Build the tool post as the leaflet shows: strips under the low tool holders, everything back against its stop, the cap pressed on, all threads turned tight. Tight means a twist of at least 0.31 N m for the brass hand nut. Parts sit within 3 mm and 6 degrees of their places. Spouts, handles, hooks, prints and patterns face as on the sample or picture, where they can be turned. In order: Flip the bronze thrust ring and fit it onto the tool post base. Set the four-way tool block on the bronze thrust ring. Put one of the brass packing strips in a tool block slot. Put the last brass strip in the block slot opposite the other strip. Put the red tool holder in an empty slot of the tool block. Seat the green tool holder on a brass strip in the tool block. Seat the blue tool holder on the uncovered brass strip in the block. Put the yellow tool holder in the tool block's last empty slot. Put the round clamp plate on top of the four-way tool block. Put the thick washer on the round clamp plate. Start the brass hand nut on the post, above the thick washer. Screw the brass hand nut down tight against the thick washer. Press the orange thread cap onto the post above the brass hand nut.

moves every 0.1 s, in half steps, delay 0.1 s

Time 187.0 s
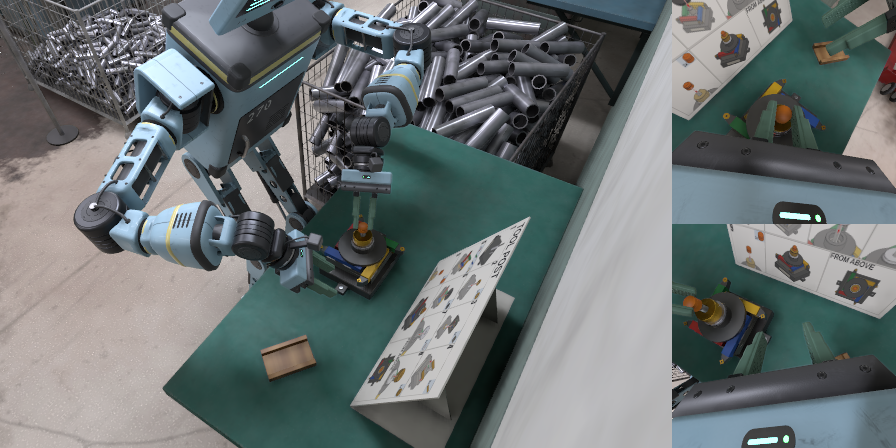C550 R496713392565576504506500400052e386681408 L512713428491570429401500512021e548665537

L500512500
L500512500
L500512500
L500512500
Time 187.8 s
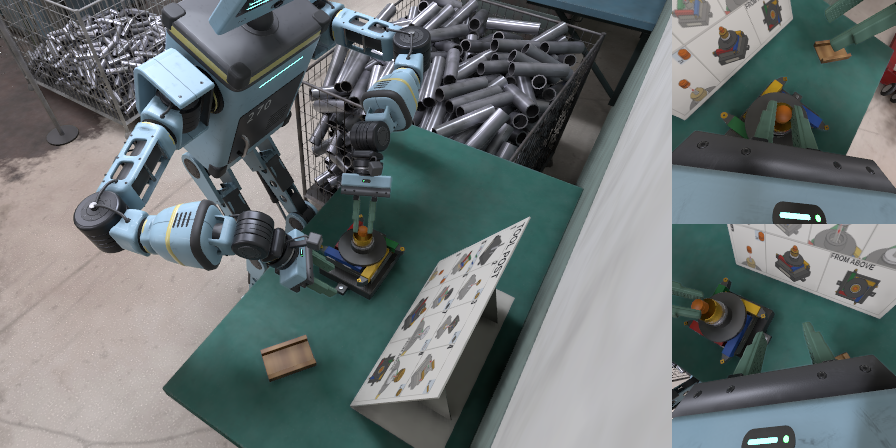C550 R496712392565576504506500400052e386681408 L512716428491569428401500512021e548668537

hold
L500516500
hold
L500514500
L500510500
L500506500
L500502500
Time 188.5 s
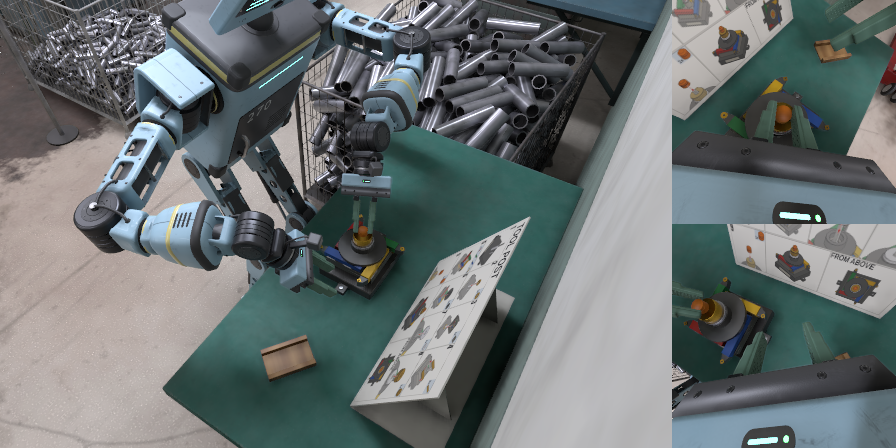C550 R496713392565576504506500400052e386681408 L513716428491569428401500512021e548668537

L499498502
L499496502
hold
hold
L499496502500500500510
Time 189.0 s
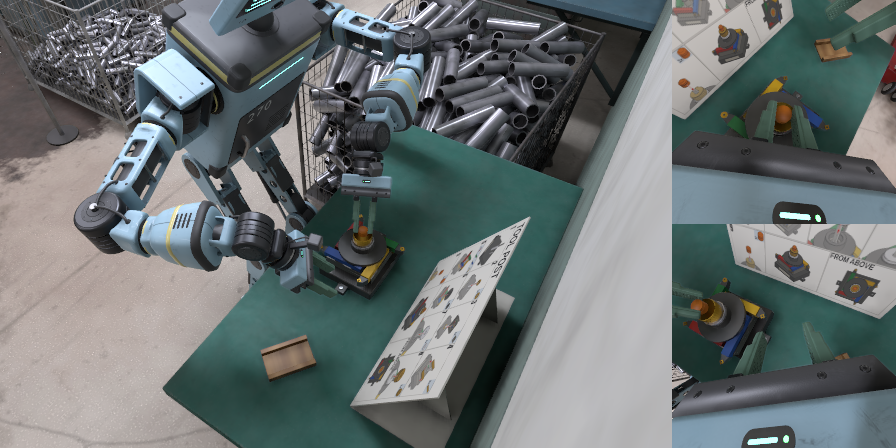C550 R496713392565576504506500400052e386681408 L513716428491570429401500512021e548668537

L499496502500498500508
hold
L500500500500500500500
hold
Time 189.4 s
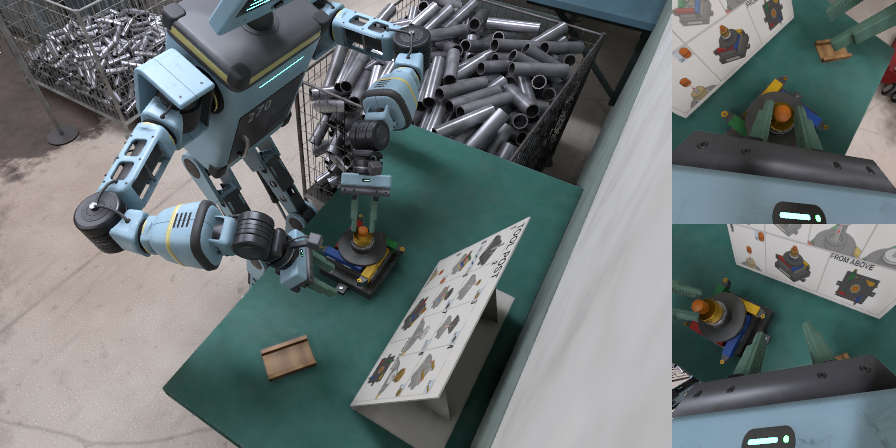C550 R496713392565576504506500400052e386681408 L512716428491570429401500512029e548667537

hold
L500492500
L502480501
L503464505
L502452513500498500530
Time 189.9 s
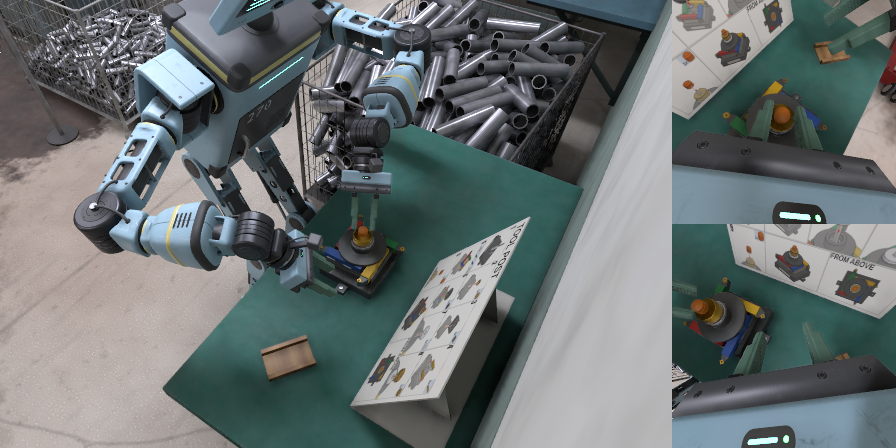C550 R496713392565576504506500400052e386681408 L513713428491570429401500512029e548666537

L507450533500496500500e516460530
L513452554500494500500
L514454569500494500500
L515456576500494500500
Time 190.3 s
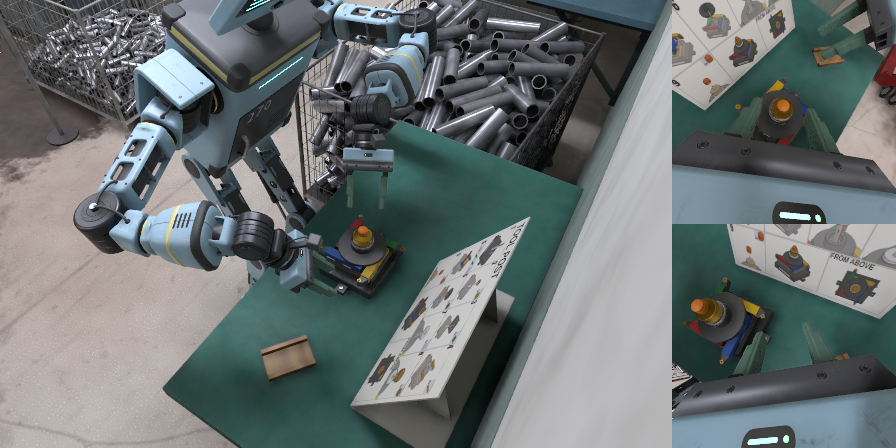C550 R496713392565576504506500400052e386681408 L514702437494570428400500508059e552659543

L515462567500494500500
L513470554500494500500
L508482536
L504488520502498501500
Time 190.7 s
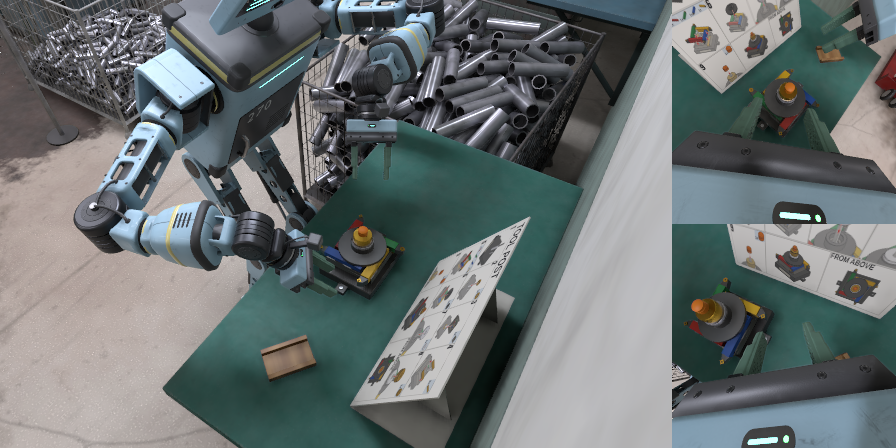C550 R496713392565576504506500400052e386681408 L518694450497569428400500504059e557654556

L501496509
L501498502500500500500
hold
L500500500
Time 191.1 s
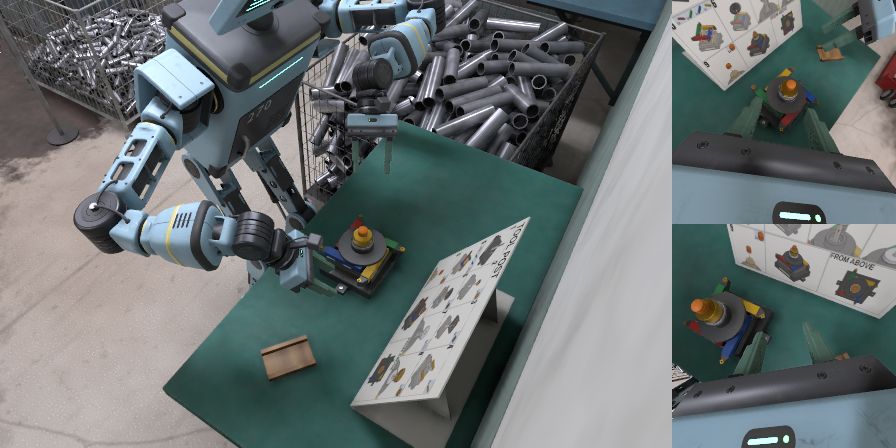C550 R496713392565576504506500400052e386681408 L518693452497570428400500503059e558653558

hold
hold
hold
hold
